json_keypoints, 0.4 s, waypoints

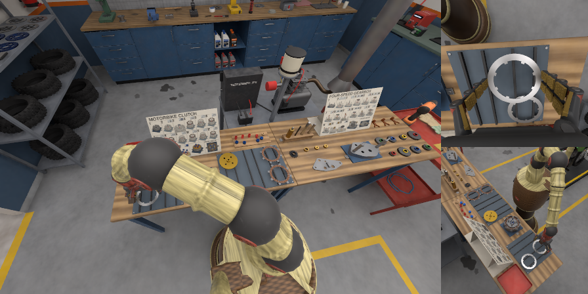R 393 519 48, 0 1 -100, 2 100 1, 120. Base. Camera 46 187 925, 55 -12 -83, -20 -98 1
{"arm": {"points": [393.1, 517.7, 168.1, 391.8, 449.0, 47.2, 395.1, 589.2, 48.9]}, "base": [0.0, 0.0, 0.000]}

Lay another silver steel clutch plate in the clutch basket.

{"arm": {"points": [417.4, 368.6, 235.3, 403.3, 302.5, 115.2, 431.8, 434.9, 115.4]}}
